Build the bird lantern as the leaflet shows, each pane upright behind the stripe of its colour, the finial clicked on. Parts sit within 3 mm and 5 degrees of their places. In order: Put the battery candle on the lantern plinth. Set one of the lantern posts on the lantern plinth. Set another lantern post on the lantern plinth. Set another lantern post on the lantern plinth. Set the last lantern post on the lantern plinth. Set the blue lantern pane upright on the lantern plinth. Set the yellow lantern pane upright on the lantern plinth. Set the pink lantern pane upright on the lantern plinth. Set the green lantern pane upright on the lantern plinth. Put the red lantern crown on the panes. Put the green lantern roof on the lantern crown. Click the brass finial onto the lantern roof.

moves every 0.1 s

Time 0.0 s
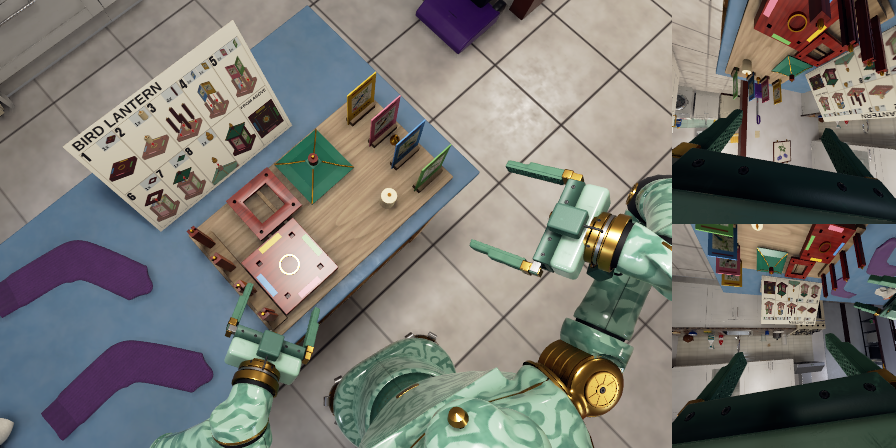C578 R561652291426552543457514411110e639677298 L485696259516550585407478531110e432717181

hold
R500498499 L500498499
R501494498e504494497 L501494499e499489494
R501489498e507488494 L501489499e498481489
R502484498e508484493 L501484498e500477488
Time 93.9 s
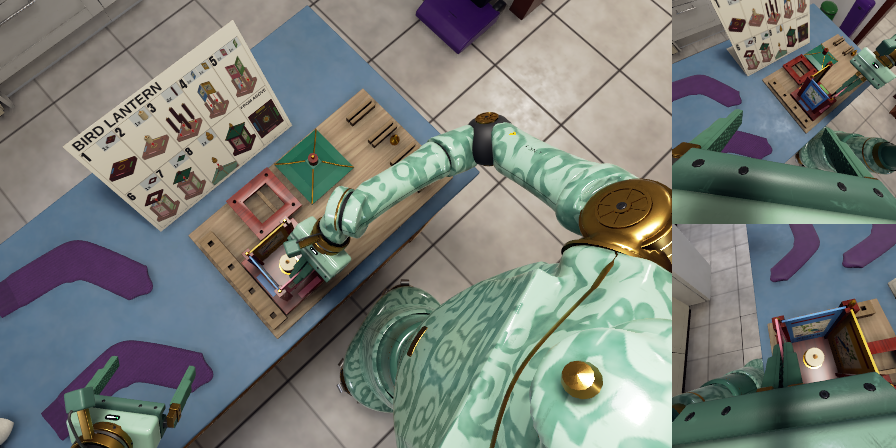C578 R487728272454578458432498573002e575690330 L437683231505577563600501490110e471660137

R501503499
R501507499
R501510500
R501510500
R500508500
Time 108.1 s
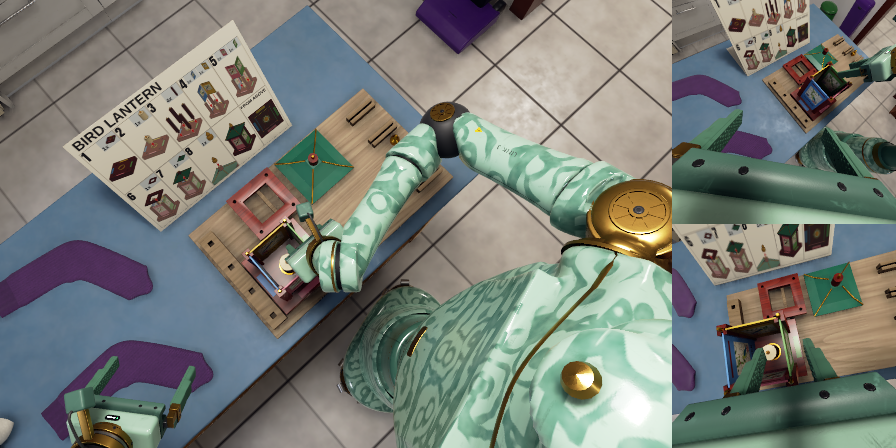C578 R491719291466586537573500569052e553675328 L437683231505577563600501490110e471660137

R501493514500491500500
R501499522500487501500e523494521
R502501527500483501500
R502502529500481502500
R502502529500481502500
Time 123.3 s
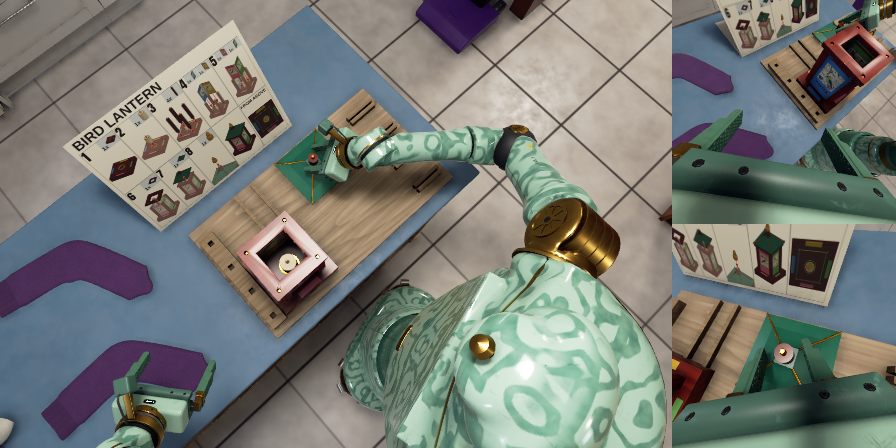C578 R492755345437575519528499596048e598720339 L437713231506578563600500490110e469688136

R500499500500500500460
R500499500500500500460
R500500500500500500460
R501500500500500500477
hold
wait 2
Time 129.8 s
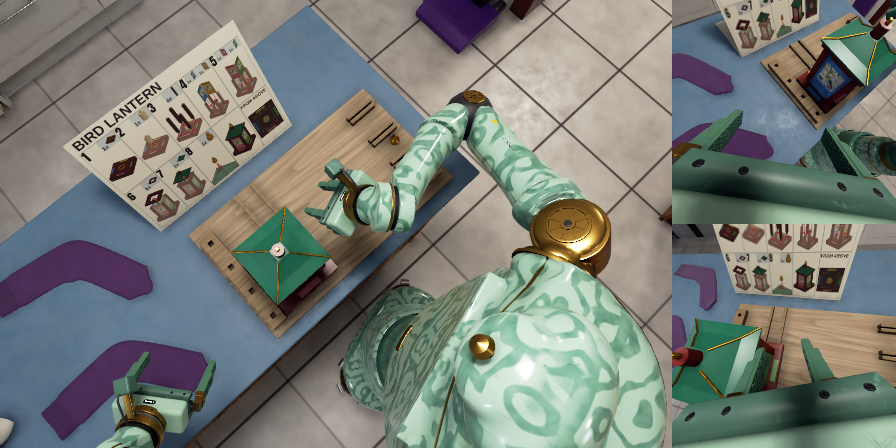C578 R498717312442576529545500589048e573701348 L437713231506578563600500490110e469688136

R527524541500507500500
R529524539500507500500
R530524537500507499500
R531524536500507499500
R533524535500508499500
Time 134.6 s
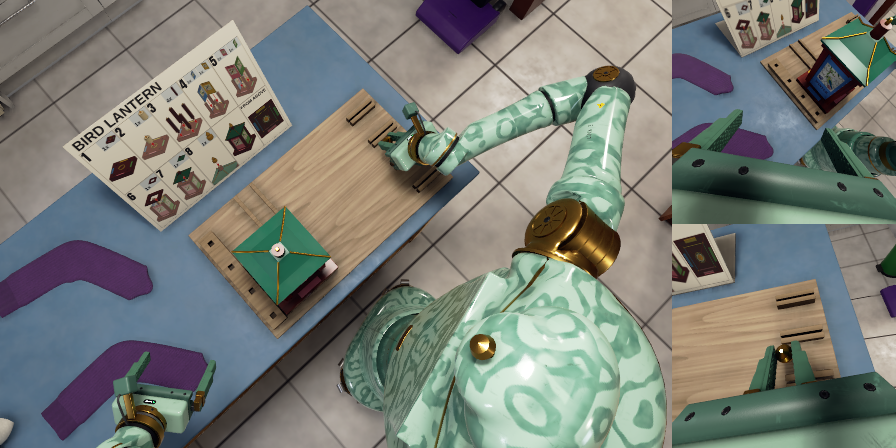C578 R536751356455578544569498573021e625685351 L437713231506578563600500490110e469688136

R472470465500494500500
R472471465500493501500
R471471465500493501500
R471471465500494500500
R471472464500494500500
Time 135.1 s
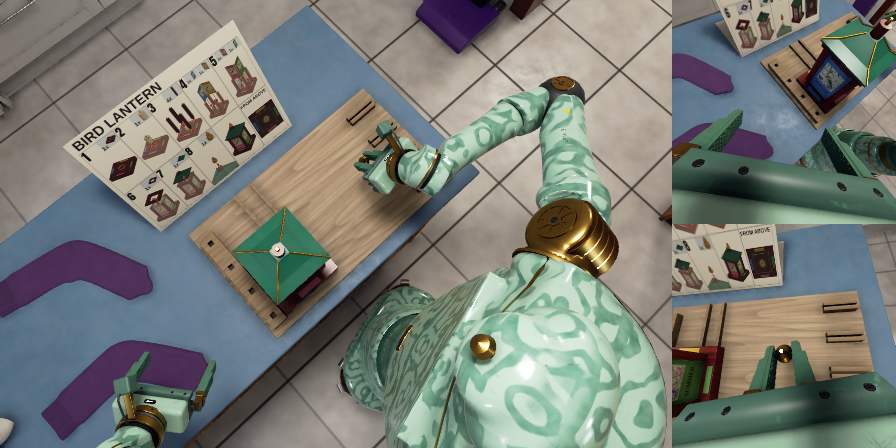C578 R519733335450578538559499581021e608697352 L437713231506578563600500490110e469688136

R471472464500493500500
R472471465500493500500
R472471465500493500500
R472471465500494500500
R472472464500494500500
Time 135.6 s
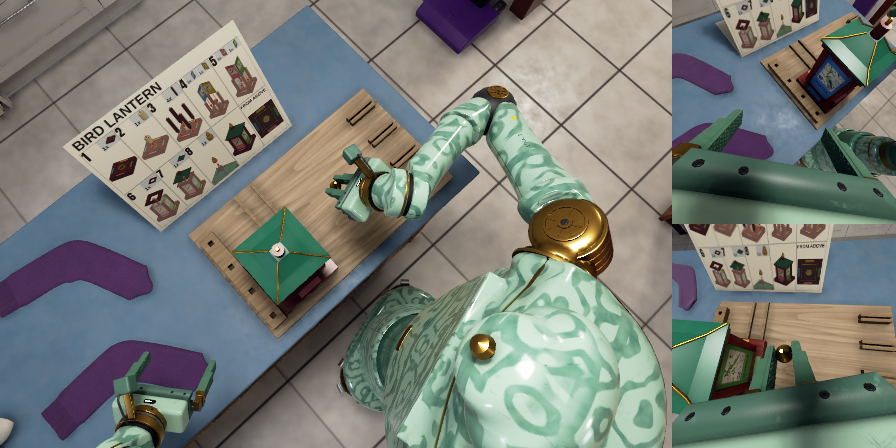C578 R504718316445578531549499587021e578701349 L437713231506578563600500490110e469688136

R472471464500493500500
R473471465500493500500
R473471465500493500500
R473473465500493500500e457478481
R474475466500494500500e462482479
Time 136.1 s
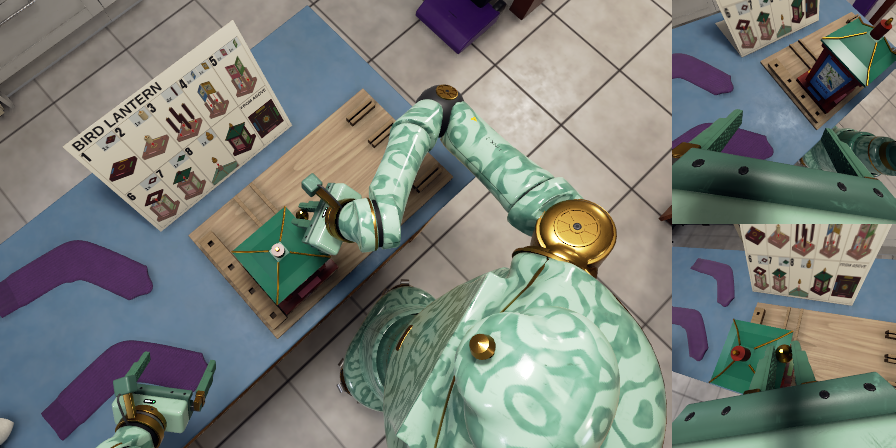C578 R488703296442578525537498593021e551688342 L437713231506578563600500490110e469688136

R476478468499494501500
R478483471499494501500
R484493479500496501500
R491501488500497501500
R497504495
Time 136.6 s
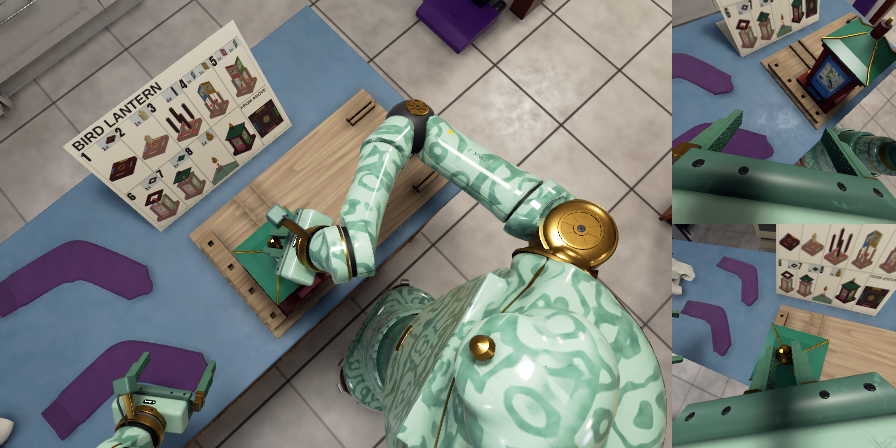C578 R478697283440578519529499596021e539684332 L437713231506578563600500490110e469688136

hold
hold
hold
R501504500
R501509500e501511498
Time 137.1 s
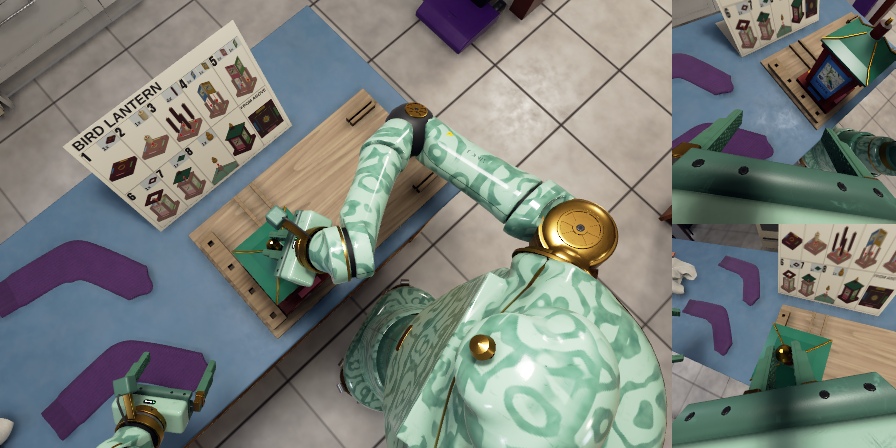C578 R478698283440578519529499596021e539685332 L437713231506578563600500490110e469688136

R502511499e502513497
R502511499e503513498
R501509500
R501508500
R500506500
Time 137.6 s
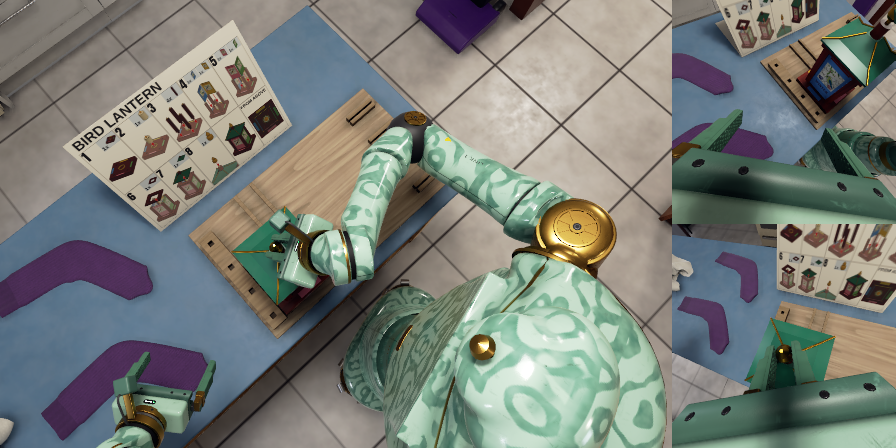C578 R479704283440578519529499596021e541691331 L437713231506578563600500490110e469688136

R500504500
hold
R501500500
hold
hold
R501501500
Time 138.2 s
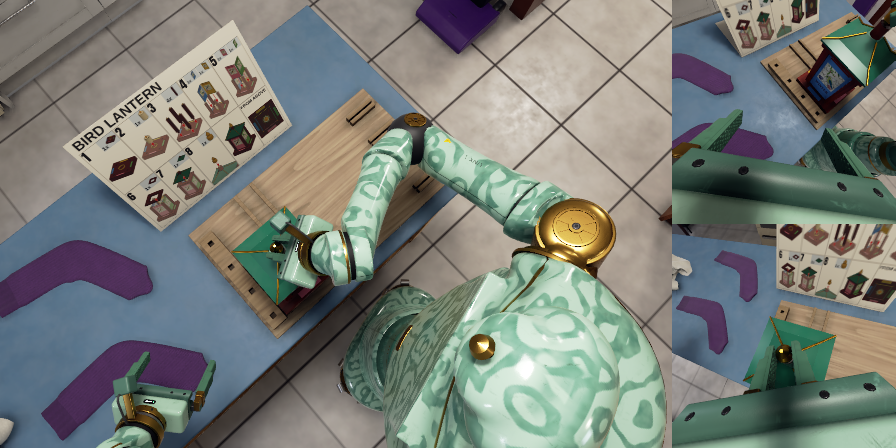C578 R479705283440578519529499596021e541693331 L437713231506578563600500490110e469688136

R501502500
R500502500
R500503500
R500505500
R500507500
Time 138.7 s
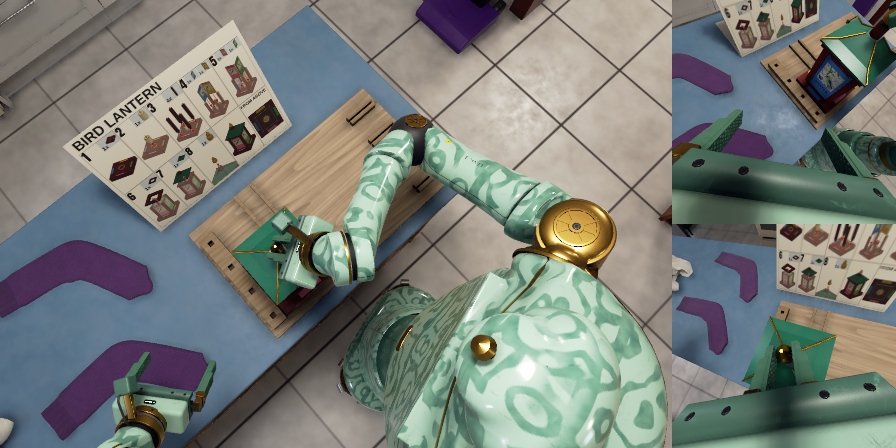C578 R479705283439577519529499596021e541693331 L437713231506578563600500490110e469688136

R500508500
R500508500
R500508500
hold
R500506500
R500504500
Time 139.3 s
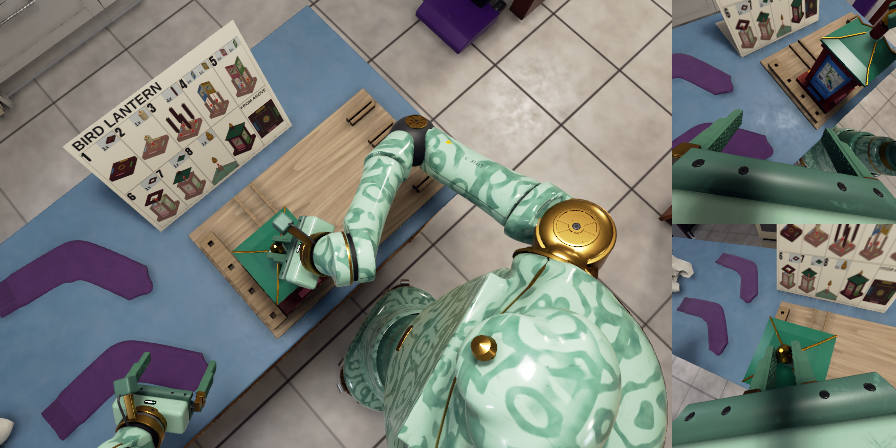C578 R479706283439577519529499596021e542694331 L437713231506578563600500490110e469688136

R500502500
R500499500
R500497500
R500496500
R501496500
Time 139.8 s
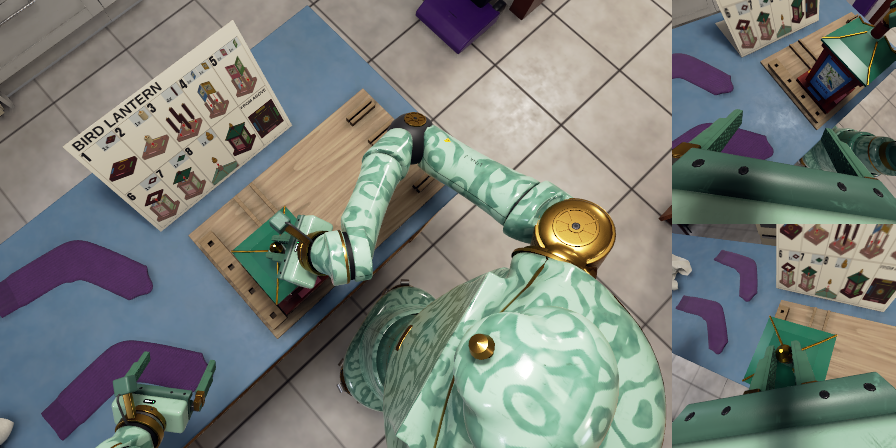C578 R478705283440578519529499596021e541692331 L437713231506578563600500490110e469688136

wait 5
R501499499
hold
hold
hold
R501500500
R501501500
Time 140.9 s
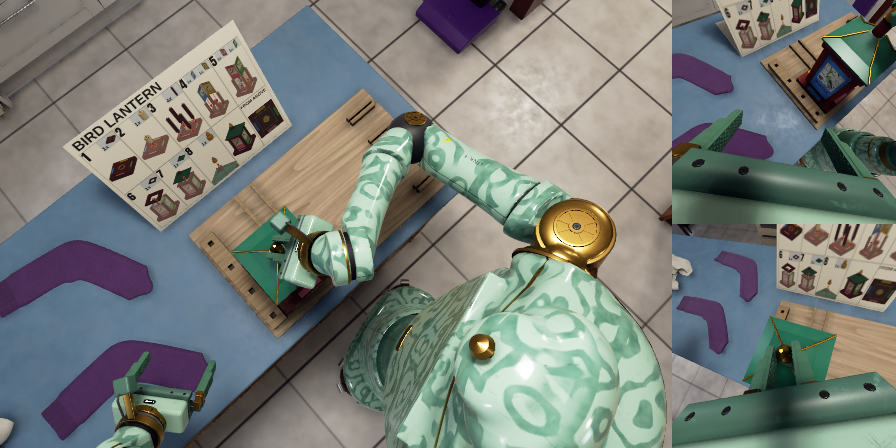C578 R479705283440578519529499596021e541692331 L437713231506578563600500490110e469688136

R501502500
hold
hold
R500500500
hold
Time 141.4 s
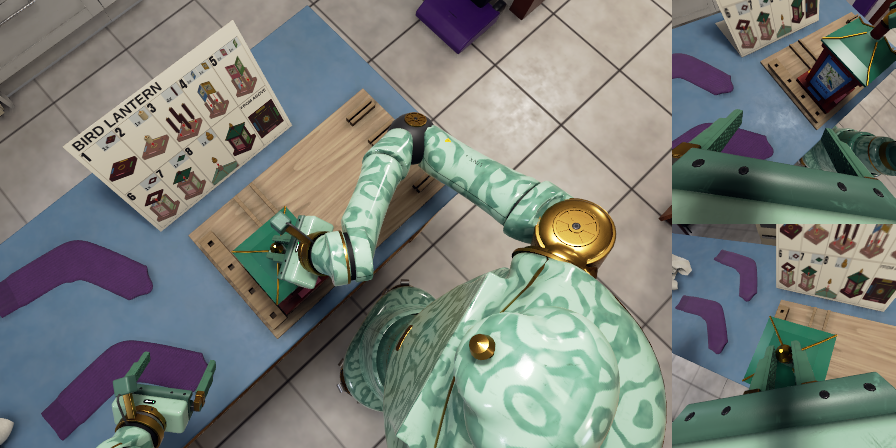C578 R479706283440578519529499596021e541693331 L437713231506578563600500490110e469688136

hold
R501499499500500500527
hold
R501499500
hold
R501499500
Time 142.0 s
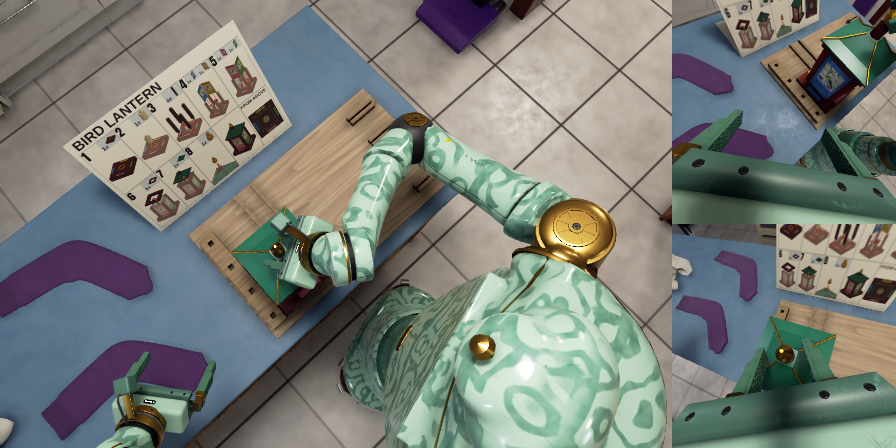C578 R479705283440578519529499596048e541692331 L437713231506578563600500490110e469688136

R503494499
R506488499
R511479500500499500500e499480506
R516473502500496500540e503477511
R523476509500490500540e515488518
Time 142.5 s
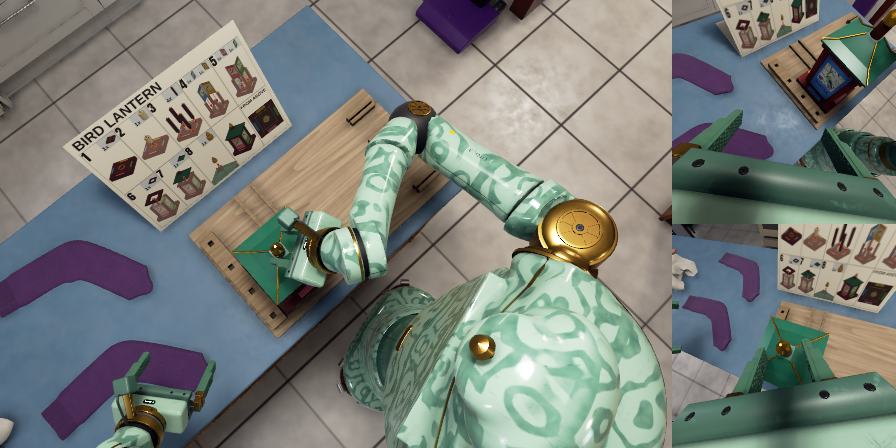C578 R483697283439577517527499596054e541684334 L437713231506578563600500490110e469688136

R528483516500485499540e526506522
R529489521500482500525
R528493522500481500500
R527494522500482500500
R528494522500482499500e539520514
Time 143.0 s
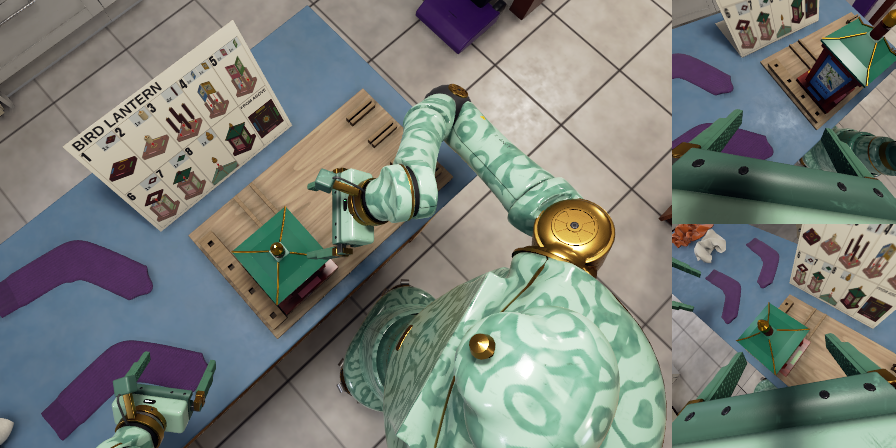C578 R498691293437578497495500600110e559692345 L437713231506578563600500490110e469688136

R528495522500481499500
R528495522501481500500
R529495522501482500500
R529494522500482500500e535510506
R527495521500483500500e530509503
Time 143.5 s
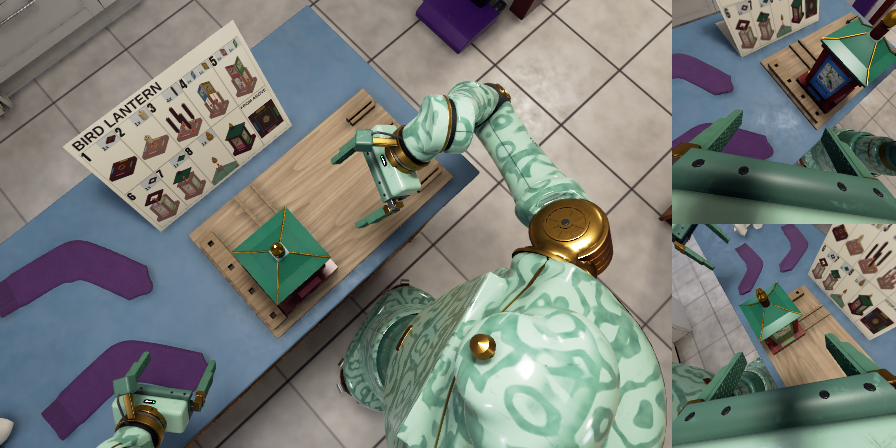C578 R513687305442578476461499592110e579700350 L437713231506578563600500490110e469688136

R523496518500485499500e526504503
R517497513500489499500
R512498508500493500500
R506499504500496500500
hold
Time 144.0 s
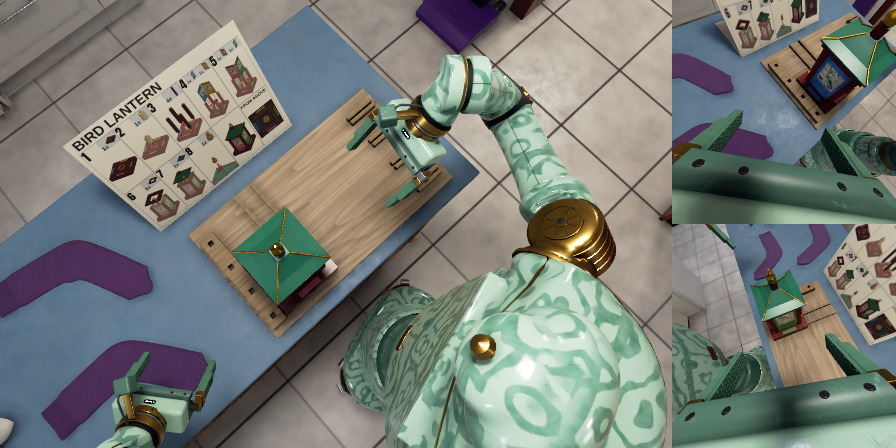C578 R521686312447578466445500584110e588701351 L437713231506578563600500490110e469688136

hold
hold
hold
hold
hold
